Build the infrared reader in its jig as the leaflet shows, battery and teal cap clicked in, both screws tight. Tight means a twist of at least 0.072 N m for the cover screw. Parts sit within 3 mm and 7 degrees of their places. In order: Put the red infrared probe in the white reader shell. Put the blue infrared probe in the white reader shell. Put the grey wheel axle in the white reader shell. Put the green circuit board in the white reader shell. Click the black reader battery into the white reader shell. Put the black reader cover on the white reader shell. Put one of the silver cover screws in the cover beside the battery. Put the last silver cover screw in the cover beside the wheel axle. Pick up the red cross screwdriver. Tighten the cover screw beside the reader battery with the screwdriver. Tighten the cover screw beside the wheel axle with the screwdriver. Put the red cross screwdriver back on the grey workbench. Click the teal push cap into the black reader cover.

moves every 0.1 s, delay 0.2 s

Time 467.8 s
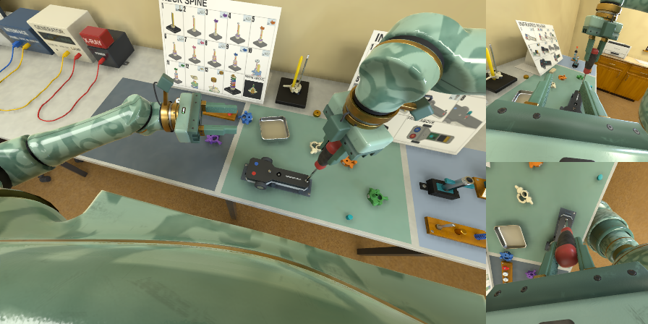C564 R546592299499600499525499403029e612526272 L495589319600507501501500400050e381578278

R500503501500518501500
R500503501500533500500
R500503501501527500500
R500503500501512500500
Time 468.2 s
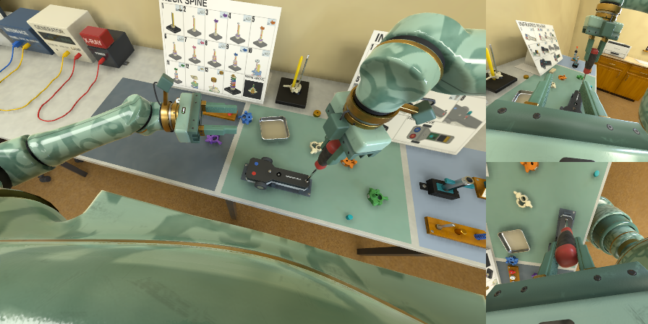C564 R546592299499600499509499400029e613526272 L495589319600507501501501400050e381578278

hold
hold
R500502501501491501500
R500501501501482501500
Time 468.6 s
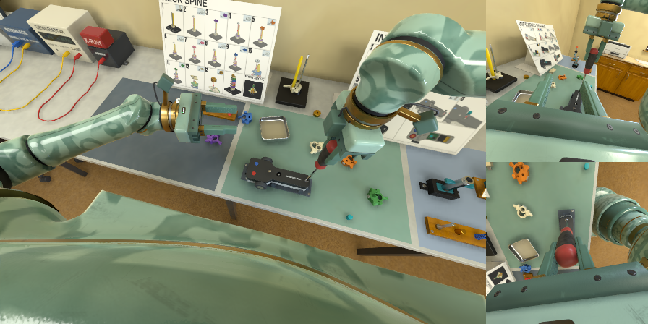C564 R546592299499600499494499400029e613528272 L495589319600507501501501400050e381578278

R500498501501485501500
R500493500
R500487500
R500485499500497500500
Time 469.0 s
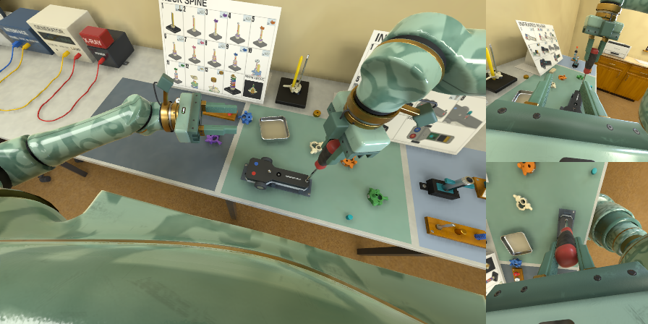C564 R546592299498600499511499401029e613527272 L495589319600507501501500400050e381578278

R500487500500485500500
R499491501500471500500
R494493501500457500500
R488494502500449500500
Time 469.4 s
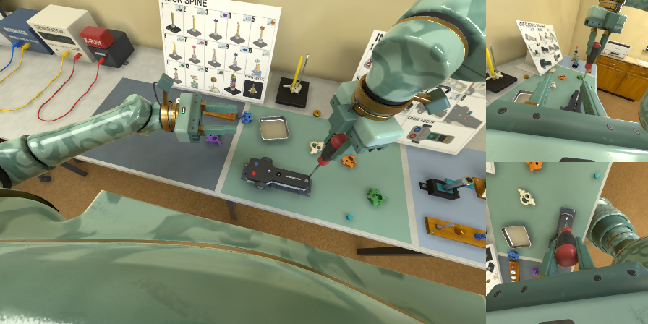C564 R546587299498600500526500403029e613523271 L495589319600507501501500400050e381578278

R479497505500444500500
R471499507500444500500
R467500508500444500500
R467500508500443500500
